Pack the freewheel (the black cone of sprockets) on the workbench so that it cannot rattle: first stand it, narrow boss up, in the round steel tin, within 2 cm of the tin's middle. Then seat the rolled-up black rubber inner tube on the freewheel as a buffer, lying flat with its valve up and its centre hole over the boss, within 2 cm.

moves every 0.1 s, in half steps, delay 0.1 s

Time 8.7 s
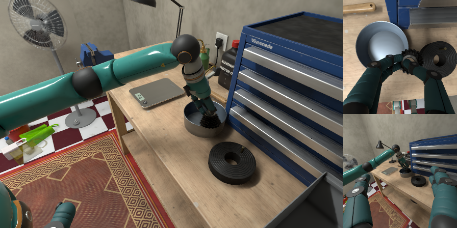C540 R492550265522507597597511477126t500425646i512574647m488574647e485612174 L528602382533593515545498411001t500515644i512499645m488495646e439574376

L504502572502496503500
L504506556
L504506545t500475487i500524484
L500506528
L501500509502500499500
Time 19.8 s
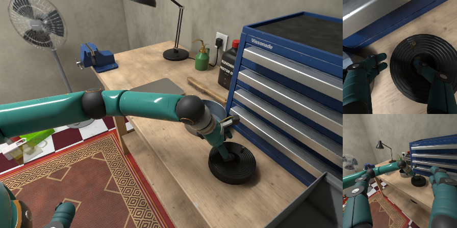C540 R492550265522507597597511477126t500425646i512574647m488574647e484612174 L545622357558579519505519402056t500537646i512464647m488464647e442589370

Lt500495500i500505500
Lt500495500i500505500m500505500
Lt500495500i500505500m500506500
Lt500495500i500505500m500506500
Lt500499500i500505500m500506500
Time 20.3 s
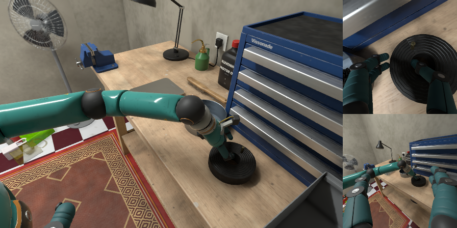C540 R492550265522507597597511477126t500425646i512574647m488574647e484612174 L545622357558579519505519402045t500532646i512470647m488471647e442589370

Li500505500m500501500
Li500505500m500500499
Li500505500
Li500505500
Li500505500
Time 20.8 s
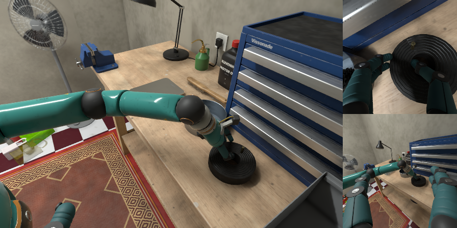C540 R492550265522507597597511477126t500425646i512574647m488574647e484612174 L545622357558579519505519402041t500532646i512477647m488471647e442589370

Li500505500
Lt500498500i500501500
Lt500485496i500510496m500511497
Lt500472490i500520492m500521494
Lt500464485i500528488m500527491
Lt500471488i500524490m500521493
Lt500472490m500520494
Lt500469488i500526489m500523493
Lt500466485i500528487m500525491
hold
Lt500467486
L500494500i500529487
L500486500
L500474500
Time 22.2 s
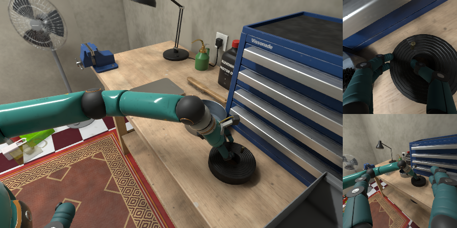C540 R492550265522507597597511477126t500425646i512574647m488574647e484612174 L545622357558579519505520402037t500529645i512478647m488473646e442589370

L500464500
L500452500
L498444501
L493432511
L482424525
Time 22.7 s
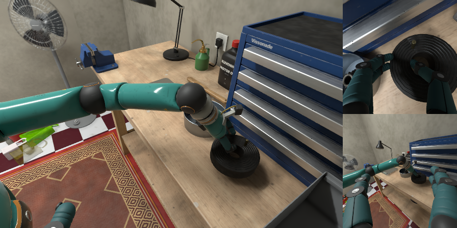C540 R492550265522507597597511477126t500425646i512574647m488574647e484612174 L545611357558579519505520402036t500529645i512478647m488474646e443583370

L469440549502500499500e478482537
L454466570
L446488581503500501500
L445498582504500500500
L445502582
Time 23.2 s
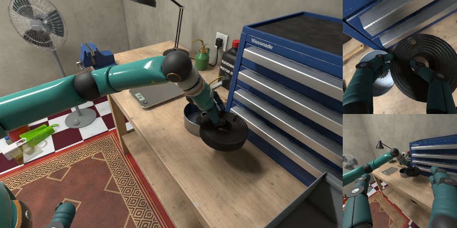C540 R492550265522507597597511477126t500425646i512574647m488574647e484612174 L536599372558579520505521402036t500529645i512478647m488474646e435579381

L448502585502500499500
L464504587503500501500
L481508589503500501500
L504510577502500499500
L519514563503500498500
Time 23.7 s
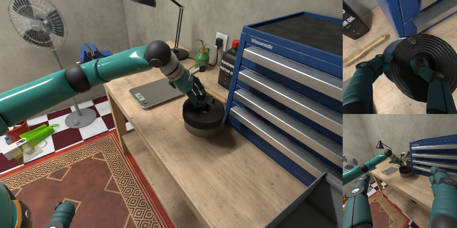C540 R492550265522507597597511477126t500425646i512574647m488574647e484612174 L525600395558578523505524403036t500529645i512478647m488474646e422581395

L527512545
L525506529
L515502514
hold
hold
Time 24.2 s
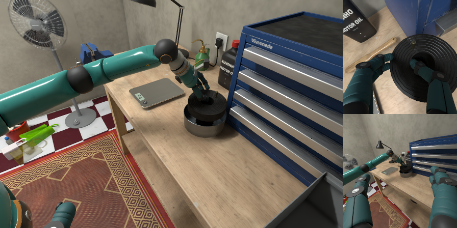C540 R492550265522507597597511477126t500425646i512574647m488574647e484612174 L530603407559577524505526404036t500529645i512478647m488474646e425581393

Li500530486
L497502499
L497512495
L495522491501500502500
L496526493
